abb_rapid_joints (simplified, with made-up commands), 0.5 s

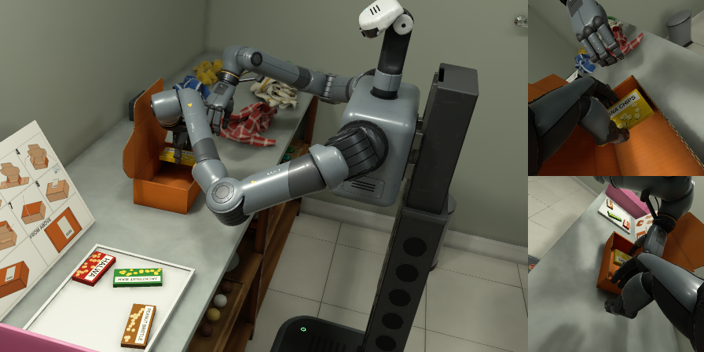R joints 36 57 -22 116 91 -81 -27, 520 -152 935, -1 -1 -100, 20 98 -1, 34, tips 17 22 123, 26 72 125, 6 72 124, -15 72 121. L joints 52 31 -38 94 77 -79 -28, 582 -5 900, 0 0 -100, -11 99 0, 52, tips 17 -12 123, 27 -80 125, 6 -81 125, -16 -81 121. Torso joints 585. Base. Camera 5 1368 1723, 20 -84 -51, -95 -29 11
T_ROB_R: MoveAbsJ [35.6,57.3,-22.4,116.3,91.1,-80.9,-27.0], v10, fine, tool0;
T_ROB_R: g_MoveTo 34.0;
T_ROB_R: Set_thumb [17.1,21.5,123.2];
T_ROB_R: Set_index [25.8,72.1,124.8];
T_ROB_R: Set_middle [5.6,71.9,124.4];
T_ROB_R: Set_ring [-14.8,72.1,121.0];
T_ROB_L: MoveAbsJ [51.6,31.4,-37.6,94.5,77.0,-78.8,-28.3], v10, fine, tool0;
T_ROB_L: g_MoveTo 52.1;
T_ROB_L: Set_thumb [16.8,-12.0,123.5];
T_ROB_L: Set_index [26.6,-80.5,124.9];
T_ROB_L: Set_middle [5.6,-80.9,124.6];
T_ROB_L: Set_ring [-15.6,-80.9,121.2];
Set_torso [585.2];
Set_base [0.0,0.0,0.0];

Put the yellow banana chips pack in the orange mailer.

T_ROB_R: MoveAbsJ [35.5,57.3,-22.3,116.4,91.2,-80.9,-27.0], v10, fine, tool0;
T_ROB_R: Set_thumb [16.8,21.2,123.8];
T_ROB_R: Set_index [26.1,72.3,124.8];
T_ROB_R: Set_middle [5.6,71.9,124.5];
T_ROB_R: Set_ring [-15.1,72.0,121.1];
T_ROB_L: MoveAbsJ [47.8,28.2,-41.6,88.1,74.1,-72.7,-35.3], v200, fine, tool0;
T_ROB_L: g_MoveTo 37.6;
T_ROB_L: Set_thumb [18.0,-30.9,120.8];
T_ROB_L: Set_index [25.7,-69.1,123.8];
T_ROB_L: Set_middle [5.6,-75.0,123.6];
T_ROB_L: Set_ring [-15.7,-78.4,121.0];
